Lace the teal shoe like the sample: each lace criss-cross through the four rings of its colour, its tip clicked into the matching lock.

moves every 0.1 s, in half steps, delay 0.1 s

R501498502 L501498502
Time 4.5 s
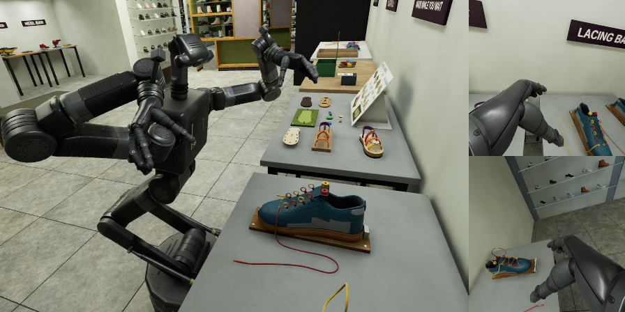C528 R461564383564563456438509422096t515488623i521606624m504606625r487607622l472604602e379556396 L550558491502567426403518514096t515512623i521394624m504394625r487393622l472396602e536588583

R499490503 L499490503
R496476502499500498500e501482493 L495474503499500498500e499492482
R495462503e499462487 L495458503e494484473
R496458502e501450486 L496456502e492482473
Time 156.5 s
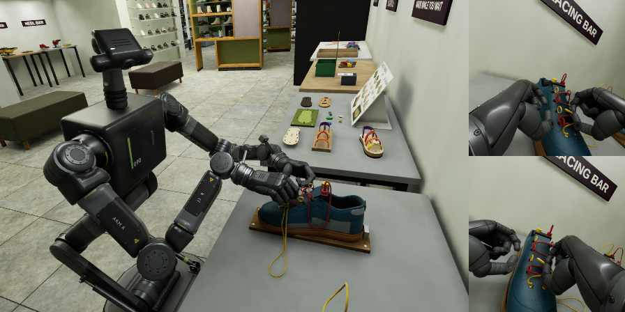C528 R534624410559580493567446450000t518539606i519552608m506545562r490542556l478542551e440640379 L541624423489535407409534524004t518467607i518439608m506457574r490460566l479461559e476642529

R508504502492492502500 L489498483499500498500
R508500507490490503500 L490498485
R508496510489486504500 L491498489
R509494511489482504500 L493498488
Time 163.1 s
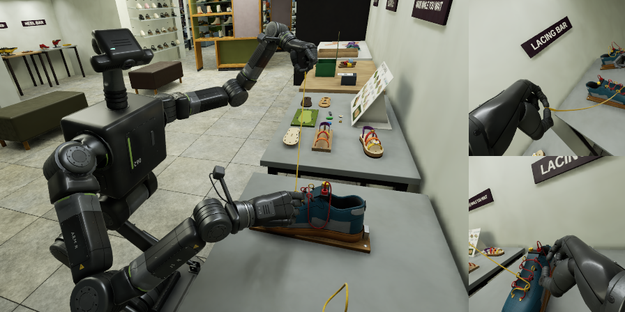C528 R528609392549551570586460469005t518533606i518562608m506544574r490540566l479539560e417635349 L560554497521589460446545571000t517462606i520447608m507456565r490458558l478459553e495582553

hold
hold
R496498497
hold
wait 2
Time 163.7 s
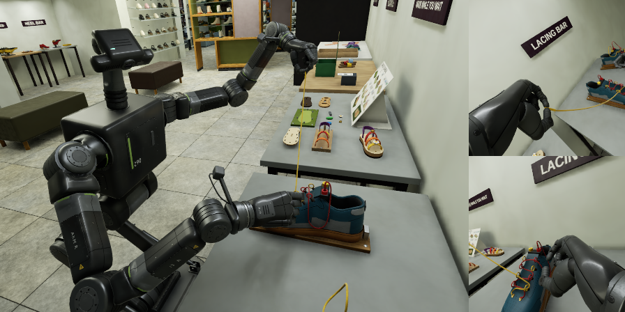C528 R528609392549551570586459469005t518533606i518562608m506544574r490540566l479539560e417635349 L560554497521589460446545571000t517462606i520447608m507456565r490458558l478459553e495582553

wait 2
L494544473514502488500
L492590448528506476500e486544517
R497498499 L490622432538508470500t502496499i500504498e483554519
L488620433537508468500i500503498e484548516
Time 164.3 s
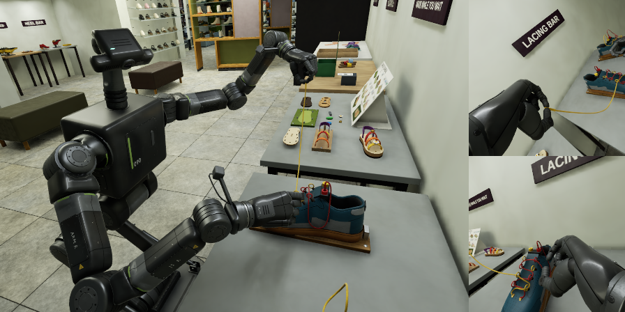C528 R528609392549551570586460469005t518533606i518562608m506544574r490540566l479539560e417635349 L560568490532591472453540579000t518462606i519447608m507456565r490458558l478459553e493589556

L488622433537508468500
L488622433537508468500
L489622431537508468500
L487624432538508470500
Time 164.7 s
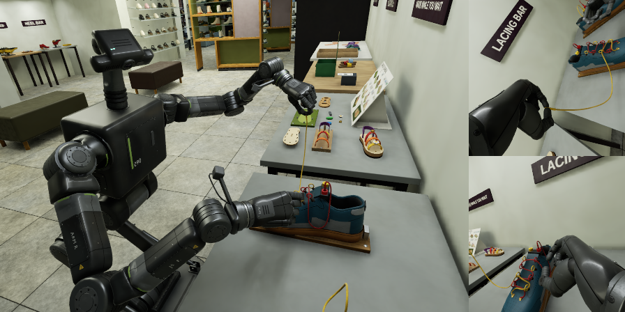C528 R528609392549551570586460469005t518533606i518562608m506544574r490540566l479539560e417635349 L559592477550586493465527590000t518462606i519447608m507456565r490458558l478459553e491598556

L488624433538508470500
L489622435537508468500
L488622436535508469500
L482622439533508473500
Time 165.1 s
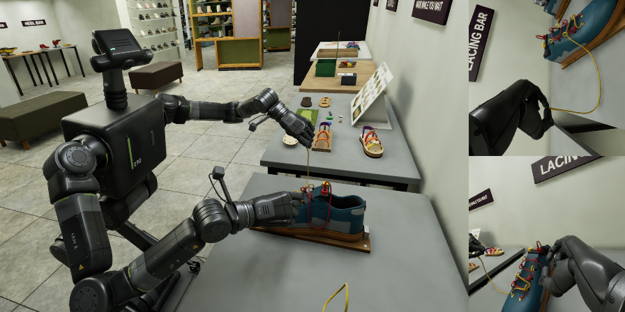C528 R528609392549551570586460469005t518533606i518562608m506544574r490540566l479539560e417635349 L558616465567574510474510596000t518462606i519447608m507456565r490458558l478459553e491608551

L465610449525506479500
L448598460517502486500
L433582473509500491500
L428568481503500496500
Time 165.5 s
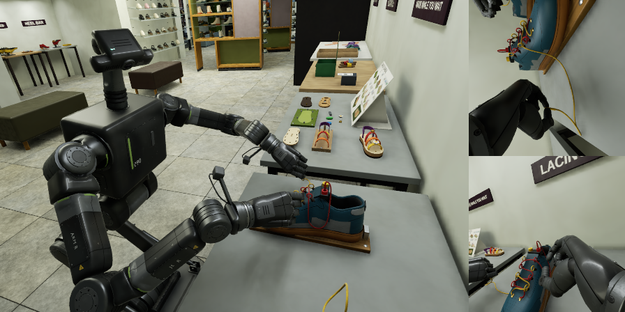C528 R528609392549551570586460469005t518533606i518562608m506544574r490540566l479539560e417635349 L549636457575564518477500597000t518462606i519447608m507456565r490458558l478459553e489619545

L430552484
L440534487
L450522489t500497498
L458512491
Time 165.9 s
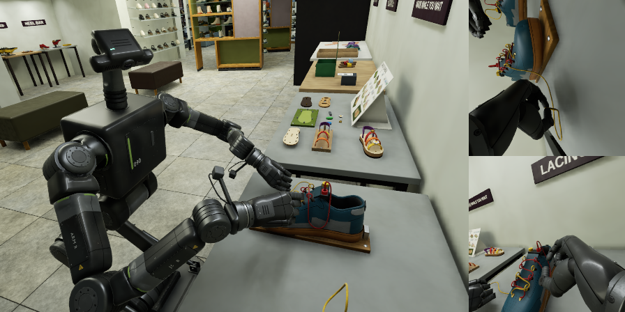C528 R528609392549551570586460469005t518533606i518562608m506544574r490540566l479539560e417635349 L537645454575564518477500597000t518462606i519447608m507456565r490458558l478459553e485626545

L474506494
hold
hold
hold
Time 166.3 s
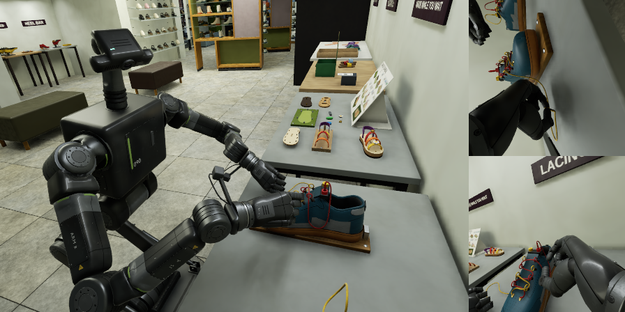C528 R528609392549551570586460469005t518533606i518562608m506544574r490540566l479539560e417635349 L534646453575564518477500597000t518462606i519447608m507456565r490458558l478459553e484627544

hold
hold
L499498503
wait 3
L500498500499500503500t501497499i500502499
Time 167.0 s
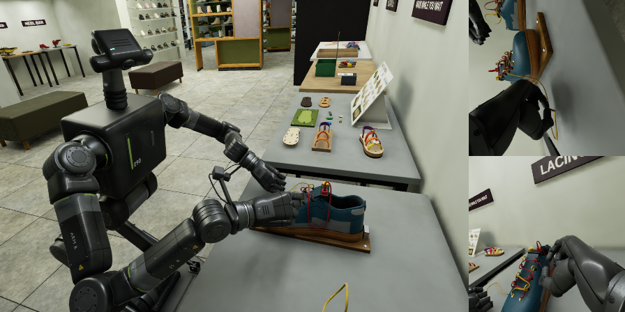C528 R528609392549551570586460469005t518533606i518562608m506544574r490540566l479539560e417635349 L534646454575564518477500597000t518462606i519447608m507456565r490458558l478459553e484627545

L501498502498500508500t500499500i500501500
L504500503493500524500t500501500i500499500
L507502505491500542500t500502500i500499500e517470506
L509502504487500555500t500502500i500498500
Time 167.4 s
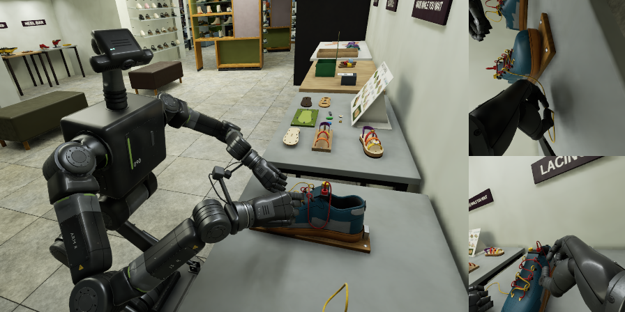C528 R528609392549551570586459469005t518533606i518562608m506544574r490540566l479539560e417635349 L535647454564575515477500597000t517464606i519446608m507456565r490458558l478459553e486624545

L511502503485500561500t500503500i500497500
L511502503483500564500t500505500i499493499m500500501r500501501l500500501
L512504505483500564500t500504500i499494500m500501505r500500502l501502503
L511504503483500564500t500502500m500500506r500503504
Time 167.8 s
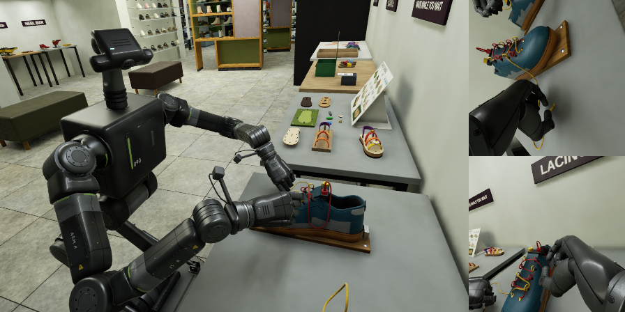C528 R528609392549551570586460469005t518533606i518562608m506544574r490540566l479539560e417635349 L536649454528596507477500597005t517468606i518440607m507456567r490458559l478460554e489619544

L508506502485500561500i500498500m500500506r500503504l501502503
L505502502490500540500i500499500m500500504r500502504l500500502
Lr500500502l500500502
Lm500500502r500500502
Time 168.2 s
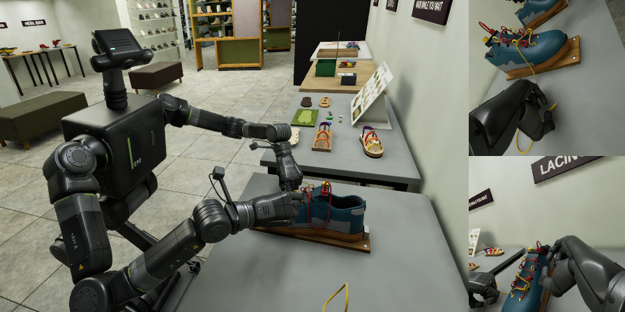C528 R528609392549551570586460469005t518533606i518562608m506544574r490540566l479539560e417635349 L537650454500600500477500597006t517468606i518438608m507457573r490461563l479461557e491619541

Lr500500502l500500502
hold
Lr500499501
Lr500499501
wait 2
L498498505500482500500
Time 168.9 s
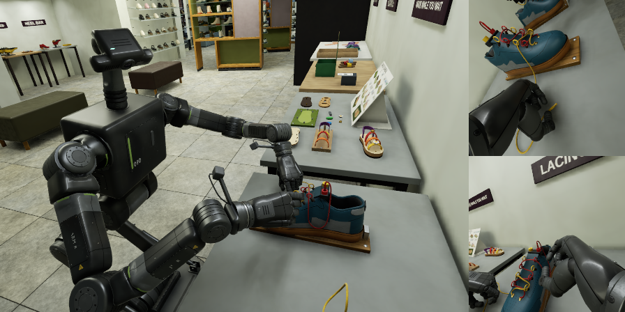C528 R528609392549551570586460469005t518533606i518562608m506544574r490540566l479539560e417635349 L536650454500600500477500597006t517468606i518438608m507456574r490460566l478461559e491619541

L500498509500466500500
L499504507500470500500
L497508504
L498508501
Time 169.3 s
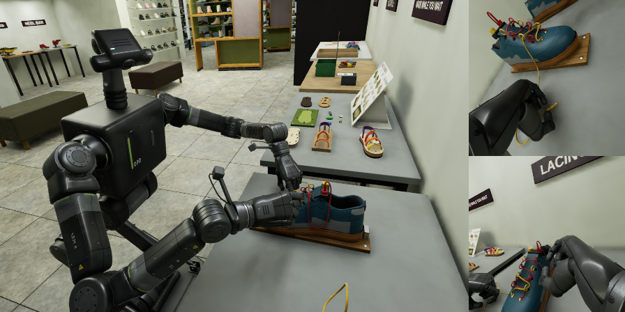C528 R527609392549551570586459469005t518533606i518562608m506544574r490540566l479539560e417635349 L537651455500600500461500592006t517468606i518438608m507456574r490460566l478461559e490620543

hold
hold
hold
Lt500495500i500505500
hold
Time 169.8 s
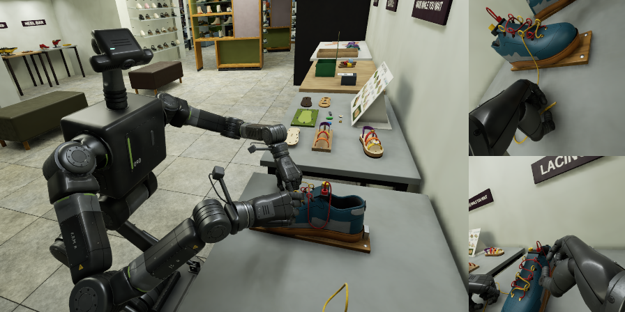C528 R528609392549551570586460469005t518533606i518562608m506544574r490540566l479539560e417635349 L537651455500600500461500592005t517468606i518439608m507456574r490460566l478461559e489620543

hold
Li500505500
Lt500499500i500505500
Lt500499500
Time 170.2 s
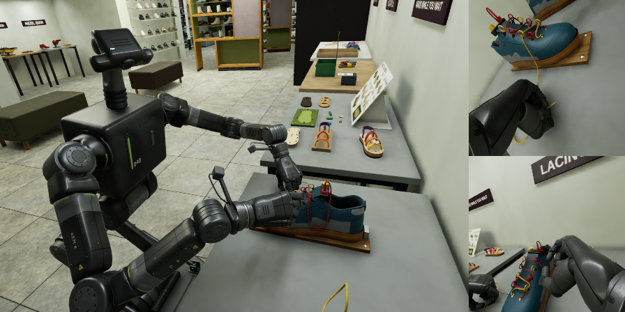C528 R528609392549551570586460469005t518533606i518562608m506544574r490540566l479539560e417635349 L537651455500600500461500592000t517463606i519445608m507456574r490460566l478461559e490620543

Lt500498500i500504500
L498500501t500497500
Lt500499500i500501500
Lt500499499i500502499
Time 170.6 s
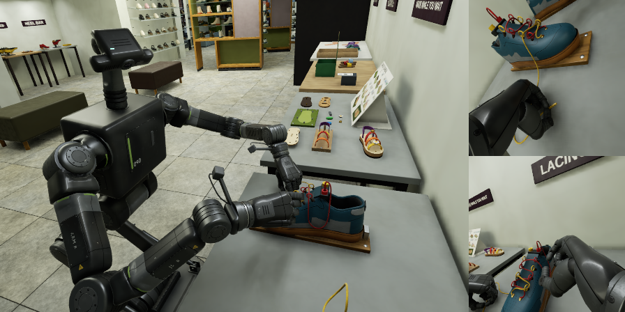C528 R528609392549551570586460469005t518533606i518562608m506544574r490540566l479539560e417635349 L537651455500600500461500592000t517462607i519447608m507456574r490460566l478461559e490620543

Lt501496497i501504497m500500497r500500497l501499498
Lt501494496i501506496
Lm500500497r500500497l501499497
Lm500500497r500500497
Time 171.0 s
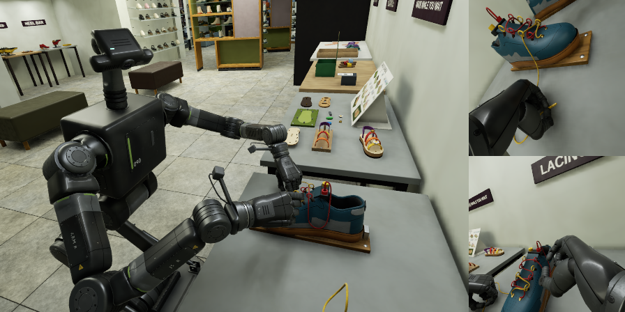C528 R528609392549551570586460469005t518533606i518562608m506544574r490540566l479539560e417635349 L537651455500600500461500592000t518461606i519448608m507456571r490460563l479460557e489620543

R505510502509500500500 L498494501m500500497r500500497l500500498
R525534504524502498500 L500484500500498500500m500500497r500500497l500500498
R537552509533502498500 L501472497496494497500
R538548515529502498500 L504458491491486496500m500500497r500499497l500499498
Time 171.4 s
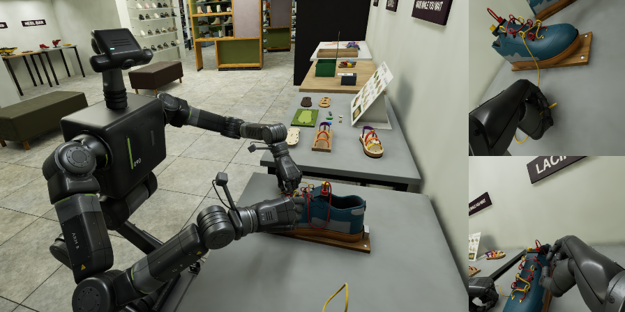C528 R532614393550542576586463464005t518533606i518562608m506544574r490540566l479539560e417639353 L537649455500600499460501592000t518461606i519448608m507456568r490460560l479460554e490619543

R531534519518502499500 L506448483486478492500
R525522525 L510436476480468488500
R517514523 L511430471476462486500m500500497r500499498l500499498
R508506514 L513430470474458487500
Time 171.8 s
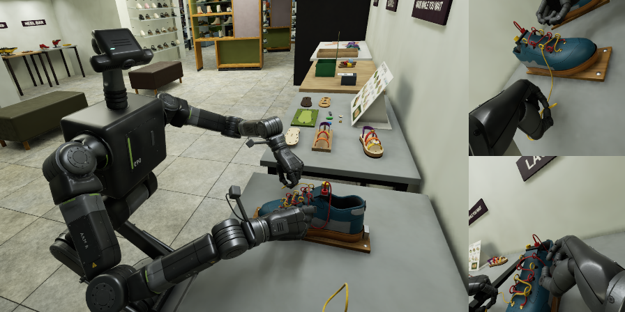C528 R537620397551535579585466460005t518533606i518562608m506544574r490540566l479539560e420642359 L539638451508599488444515581000t518462606i519448608m507456565r490459558l478459553e490619543

L514428467473456485500
L513428465472454486500m500499499r499499499
R497498499502500499500 L513428465472454486500
L513432465473456485500
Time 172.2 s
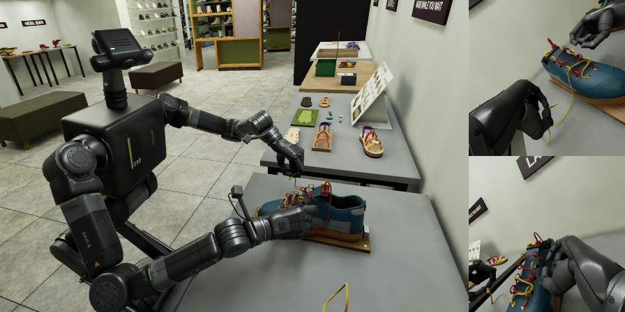C528 R538620398551535579585466460005t518533606i518562608m506544574r490540566l479539560e421642359 L543624444523594475425534557000t518462606i519448608m507455563r490458556l478458551e491622537

L508440461475458484500
L501454452475458484500
L491474443476460486500
L482494434477462488500
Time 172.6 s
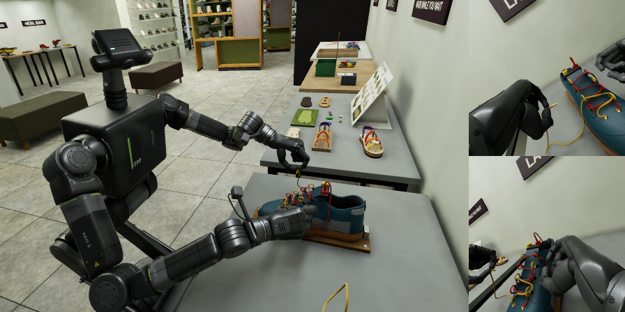C528 R538620398551535579585466460005t518533606i518562608m506544574r490540566l479539560e420642359 L544615435540586468417549527000t518462606i519448608m507455563r490458556l478458551e492628523

L476506431480466488500
L473512430484472491500e482528414
R498496501 L479512436489480492500e487516427
L485510444494488494500e490508441
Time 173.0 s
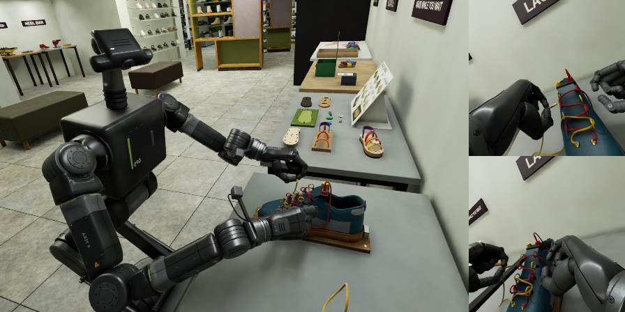C528 R538620397551535579585466460005t518533606i518562608m506544574r490540566l479539560e420642359 L540617420552579467417556504000t518462606i519448608m507455563r490458556l478458551e488634506

L493510454e493504454
L498508467499498498500e495500471
L501508481
L501504493
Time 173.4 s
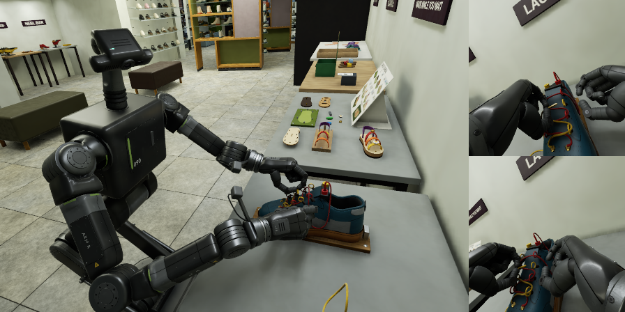C528 R538620397551535579585466460005t518533606i518562608m506544574r490540566l479539560e421642359 L540619414553578468418557502000t518462606i519448608m507455563r490458556l478458551e487634499

hold
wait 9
R499498503
R500498504
hold
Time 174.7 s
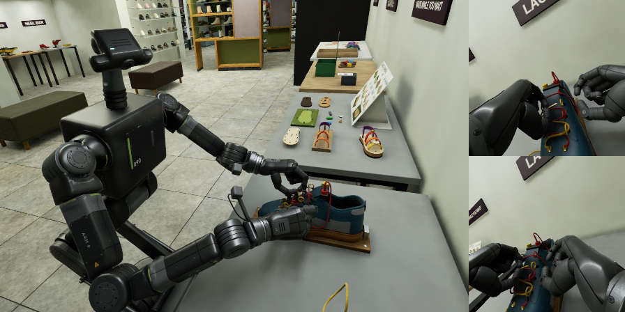C528 R538620398551535579585466460005t518533606i518562608m506544574r490540566l479539560e421642359 L540619414553578468418557502000t518462606i519448608m507455563r490458556l478458551e487634499

hold
hold
R499496507 L502502499494502501500
R501496513 L503504496488504502500
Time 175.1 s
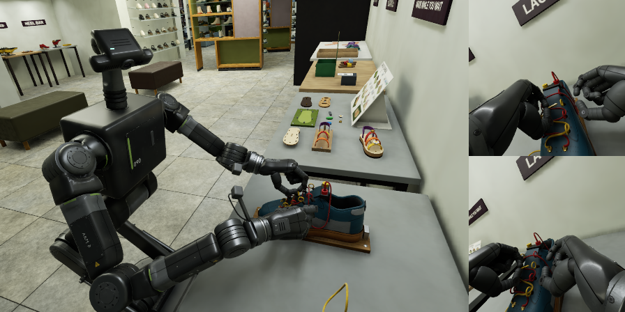C528 R538620398551535579585466460005t518533606i518562608m506544574r490540566l479539560e421642360 L540619413553578467418557502000t518462606i519448608m507455563r490458556l478458551e487634500

R502496520498500501500 L504508495485506502500
R502496520 L504506495488508500500
R502496520 L504502491495512498500
R502496517 L502498487504516498500
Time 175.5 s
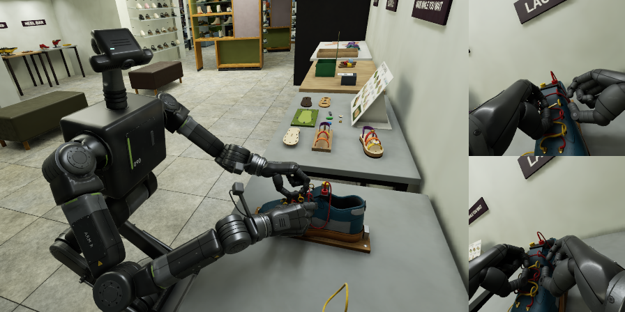C528 R538620401551536579585466460005t518533606i518562608m506544574r490540566l479539560e422643362 L541621411550576458417556502000t518462606i519448608m507455563r490458556l478458551e486636502

R503498514 L498496485509518495500
R502498512 L498494483513520495500
R502498512 L498492483513522495500
R501496511 L498492485511520496500
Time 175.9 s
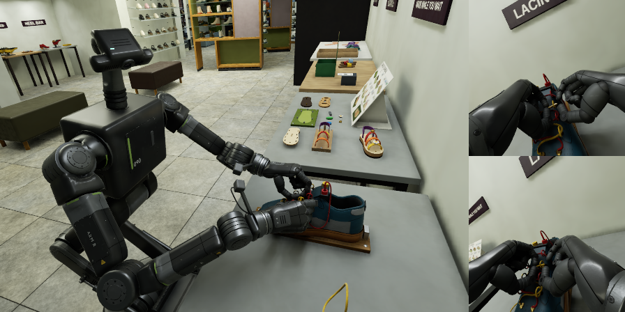C528 R539620404551536579585466460005t518533606i518562608m506544574r490540566l479539560e423644364 L541621408547578458420558517000t518462606i519448608m507455563r490458556l478458551e489633503

R502498508 L500494491507514496500
hold
R499498503 L498498501
Ri500499500
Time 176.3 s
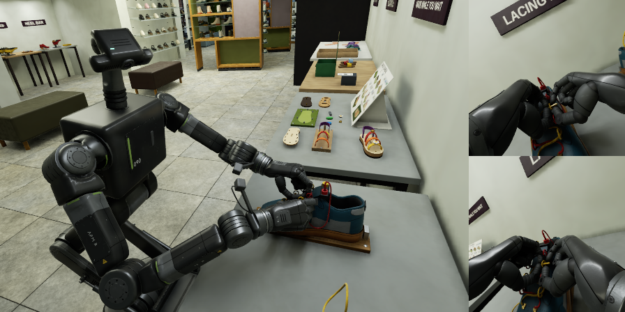C528 R540620404551536579585466460005t518532606i518561608m506544574r490540566l479539560e424644364 L541620407546578458422558524000t518462606i519448608m507455563r490458556l478458551e490632504

hold
Ri500495500
hold
Ri500495500
hold
Rt500503499i500497499
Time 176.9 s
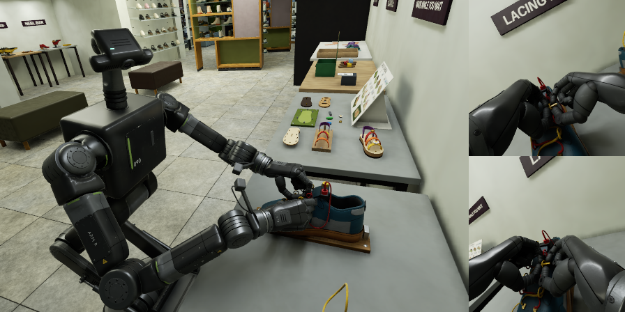C528 R540620404551535579585466460003t518532607i518558608m506544574r490540566l479539560e424644364 L541620407546578457422558524000t518462606i519448608m507455563r490458556l478458551e490632504

Rt500505498i501496497m500500497r500501498l500500498
Rr500500497
Rm500500497r500500497l500500497
Rt500505498i500498499m500500497r500500497
Rt501505498i500497499m500500497r500500497l501501498
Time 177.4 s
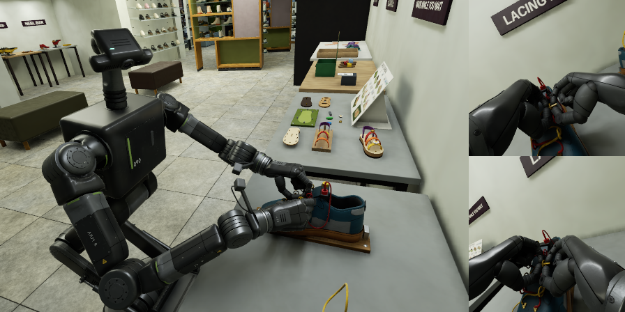C528 R539620405551536579585466460001t517534606i519555606m506544571r490540563l478539557e424644364 L541620407546578457422558524000t517462606i519448608m507455563r490458556l478458551e490632504

Rt501506498m500500497l501501498
Rt501507497i501496499m500500497r500501498l501501498
Rt501508497i501496499m500500497r500501498l500500498
R499498503i501495498m500500497r500501497l500500498
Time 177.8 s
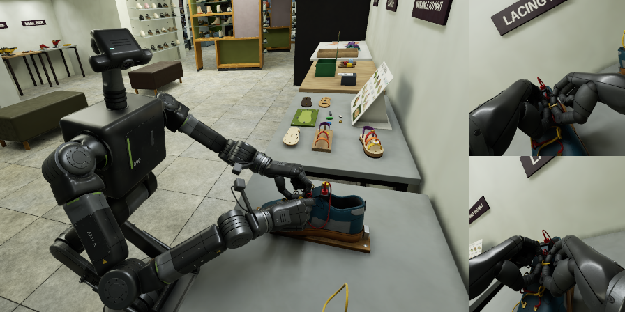C528 R539620405550536579585466461000t517534606i519553606m507544567r490541560l479541554e424644364 L541620407546578457422558524000t517462606i519448608m507455563r490458556l478458551e490632504

Rt501509496i501495498l500500498
Rt501509496i501494497m500501498r500501498l500501498
Rm500501498r500501498
Rl500501499
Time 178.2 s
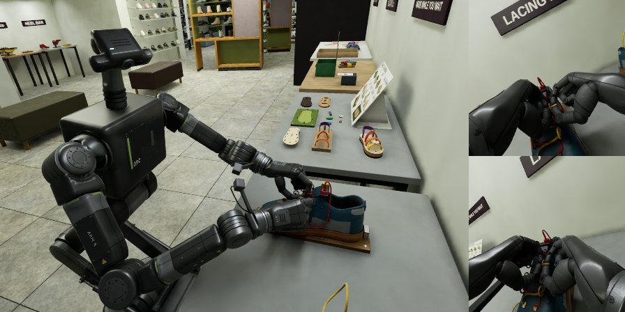C528 R539620405551536579585466460000t517535607i520553607m507544564r490542557l478541552e423644364 L541620407546578457422558524000t517462606i519448608m507455563r490458556l478458551e490632504

hold
Rt501506497i500498498m500499503r500499502l500500501
Rt501501499i499504500m500500506r500499504l500499504
Rt500498500i498508501m500498508r500498508l501498507
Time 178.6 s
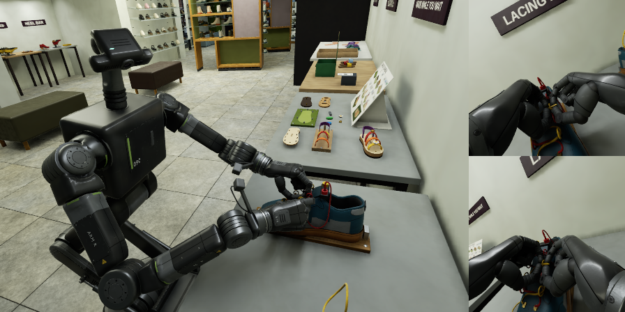C528 R539620405551536579585466460000t517535606i520554606m507544566r490541558l478541553e423644364 L541620407546578457423558524000t517462606i519448608m507455563r490458556l478458551e490632504

R501498502i498508501m500499508l500499504
Rt500497500i498506501
Rt500499500i499504501r500500502l500500502
R496496502i500500501r500500502l500500502 L496498502
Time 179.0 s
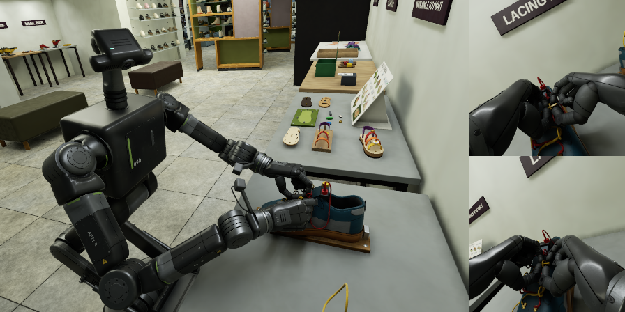C528 R539620405551536579585466460005t517533606i518562608m507543574r490540565l478540557e424644364 L541620407546578457422558524000t517462606i519448608m507455563r490458556l478458551e490632504

R496494502i500499500l501499502 L497500499
hold
L498500501
hold
hold
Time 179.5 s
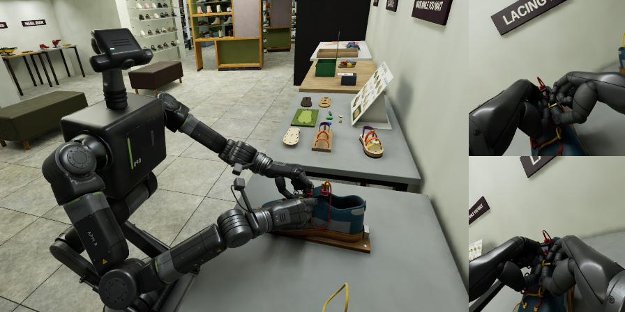C528 R539620405551536579585466460005t517533606i518562608m507543574r490540566l479539559e423644364 L541621407546578457422558524000t517462605i519448608m507455563r490458556l478458551e490632504

Ri500499500
Rt500504500i500495500
hold
Rt500504500i501495500
Rt500501499i500498499
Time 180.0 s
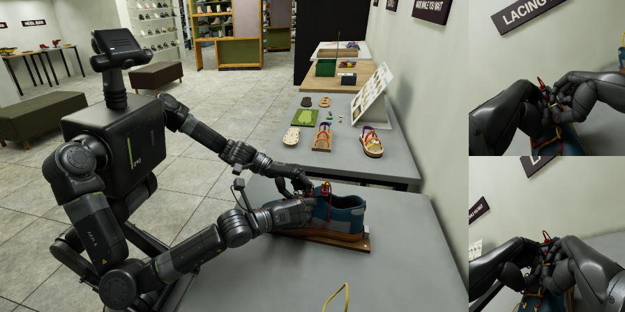C528 R539620404551536579585466460002t517534607i518559609m507543574r490540566l479539559e423644364 L541621406546578457422558524000t517462605i519448608m507455563r490458556l478458551e490632504

Rt501504497i501495497m500500499r500501498l500500499
Rm500500497r500500497l500500497
hold
Rm500500497r500500497
Rt500502500i500498500m500500497l500501498
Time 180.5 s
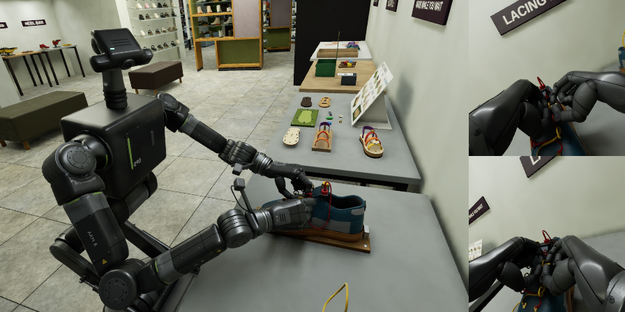C528 R539620405551536579585466460000t518537605i519555606m507543571r491540563l479539557e423644364 L541621407546578457422558524000t517462605i519448608m507455563r490458556l478458551e490632504

Rm500500497r500500497l501501498
Rt500501500m500500497r500500497l501501498
Rt500502500l500501498
Ri500498500m500501498r499501498
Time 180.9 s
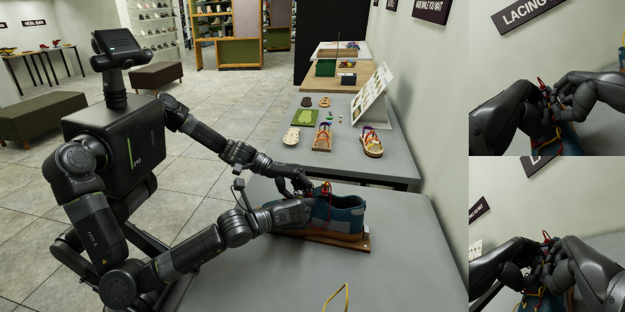C528 R539620405551536579585466460000t518538605i519554607m507543567r491540560l479541554e423644364 L541621407546578457422558524000t517462605i519448608m507455563r490458556l478458551e490632504

hold
Rr500501499l500500499
Rt500502499i500497499r500502499
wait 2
Rt500503499 Lt501495498r500499500
Rm500500499 Lt501498499i501501498m500501503r500500502l500500501
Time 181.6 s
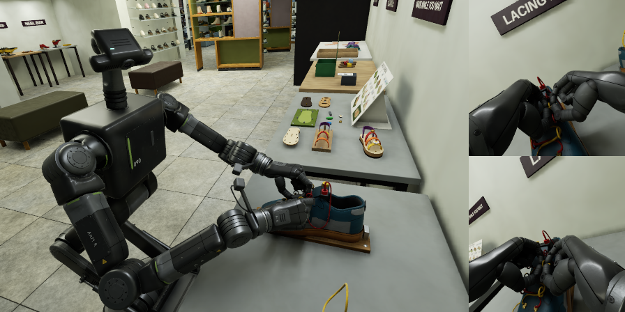C528 R539620404551536579585466460000t518538605i519554607m507544566r490542558l478541553e423644364 L541621407546578457422558524000t517462606i519448608m507455563r490458556l478458551e490632504

Rt500504498i501496498r500500499 Lt500503500i499495499m499500507r500501503l501502506
Rt500505498i501495498m500501498l500501499 Lt500505501i499492500m499501510r500501506l501502507
Rt500506497i501495497r500501498 Lt500506502i499491501m499500509r500501505
Rt501505498i501495498m500501498l500501499 Lt500504501i499494501r500501505l500501504
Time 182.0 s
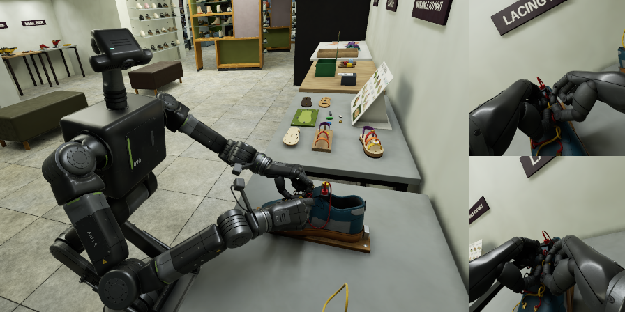C528 R539620404551536579585466460000t517538605i519554607m507545564r490543557l478542552e423644364 L541620406546578457423559524002t517466606i518440607m506456572r490459561l479460558e490632504

Rt501505498 Li500498500m500500502r500500504l500500502
Lt501502500r500500505l500500501
R497498499t501506497i501494497 L499496503i500501500r500500506
R494498489t501507497i501493496 L493484508t501502501
